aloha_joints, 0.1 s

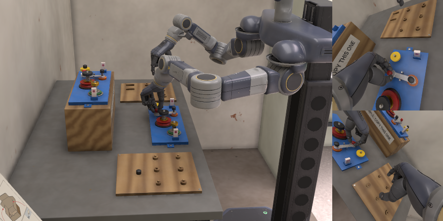R joints 74 70 -58 110 78 -89 1, 447 -301 113, 0 0 -100, 91 42 0, 40, tips 15 9 124, 15 84 125, 7 44 74, -10 40 66, -21 39 60. L joints 18 89 -91 89 79 -58 30, 483 -61 33, -14 0 -99, -70 71 9, 10, tips 15 -32 125, 24 -57 126, 7 -57 125, -10 -40 66, -21 -39 59. Torso joints 487. Base. Camera 587 1461 693, -9 -91 -40, -100 9 2
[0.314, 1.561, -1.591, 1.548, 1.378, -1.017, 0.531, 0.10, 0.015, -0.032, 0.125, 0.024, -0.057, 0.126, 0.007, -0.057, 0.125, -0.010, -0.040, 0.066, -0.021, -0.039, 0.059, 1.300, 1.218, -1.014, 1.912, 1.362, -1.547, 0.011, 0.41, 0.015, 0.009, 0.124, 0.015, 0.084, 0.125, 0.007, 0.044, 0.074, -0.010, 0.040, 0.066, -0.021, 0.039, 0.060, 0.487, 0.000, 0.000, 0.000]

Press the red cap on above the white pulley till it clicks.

[0.314, 1.561, -1.592, 1.548, 1.378, -1.017, 0.531, 0.00, 0.017, -0.054, 0.117, 0.021, -0.047, 0.122, 0.006, -0.049, 0.121, -0.010, -0.040, 0.063, -0.021, -0.039, 0.056, 1.300, 1.218, -1.014, 1.912, 1.362, -1.547, 0.010, 0.41, 0.015, 0.010, 0.125, 0.016, 0.084, 0.125, 0.006, 0.044, 0.073, -0.010, 0.040, 0.066, -0.021, 0.039, 0.059, 0.487, 0.000, 0.000, 0.000]
